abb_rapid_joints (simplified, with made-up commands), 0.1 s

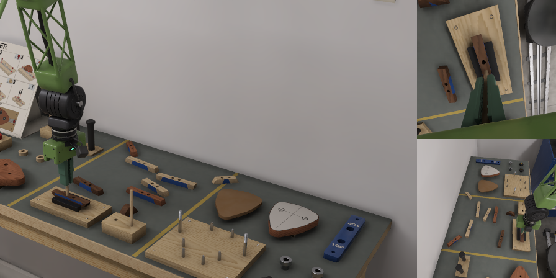R joints -13 34 131 0 15 -83, 631 134 71, 0 0 -100, -99 -11 0, 6. Torso joints 684. Base. Camera -346 -1028 883, 74 53 -41, 60 -80 4
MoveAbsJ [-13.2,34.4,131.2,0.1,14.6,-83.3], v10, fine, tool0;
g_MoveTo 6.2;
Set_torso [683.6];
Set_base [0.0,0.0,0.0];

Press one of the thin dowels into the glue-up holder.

MoveAbsJ [-13.2,34.4,131.2,0.1,14.7,-83.3], v10, fine, tool0;
g_MoveTo 32.4;
Set_base [-0.1,0.1,0.0];
